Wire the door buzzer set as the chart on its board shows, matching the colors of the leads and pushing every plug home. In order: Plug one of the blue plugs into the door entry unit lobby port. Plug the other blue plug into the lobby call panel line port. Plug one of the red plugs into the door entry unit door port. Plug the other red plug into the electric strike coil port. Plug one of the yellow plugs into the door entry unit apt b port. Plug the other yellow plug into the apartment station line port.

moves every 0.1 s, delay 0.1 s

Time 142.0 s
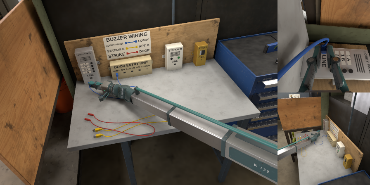C541 R408692499409498541498400491012e478688459

R499508504493507502500
hold
hold
hold
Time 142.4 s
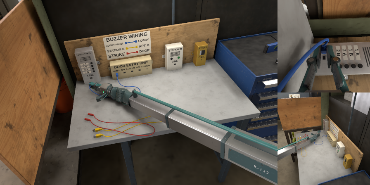C541 R407695500413500549500400500012e475691456

hold
R500500509
R500501518
R499501525
R497501527
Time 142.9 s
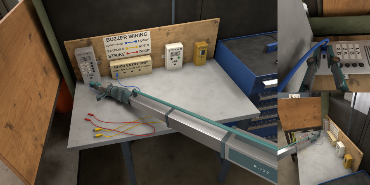C541 R408695504413500549500400500012e475691457

R496500523
R496500520
R497500515
R498500513
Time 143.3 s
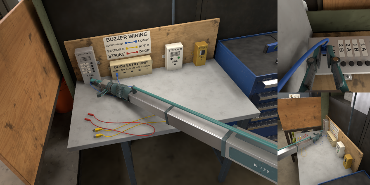C541 R407695511413500549500400500012e473691465

R498500513
R498500515
R498500516
R497500518499501500500
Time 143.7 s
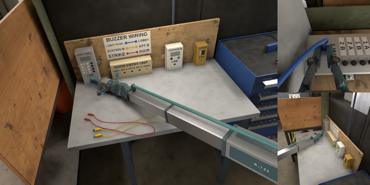C541 R406695515412500548500400499012e473691469

hold
hold
R499500505
R500500501
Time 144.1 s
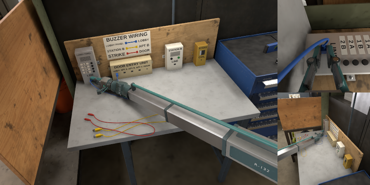C541 R406695516412500548500400500012e472691471

R500500500
hold
hold
R500500500500500500500
hold
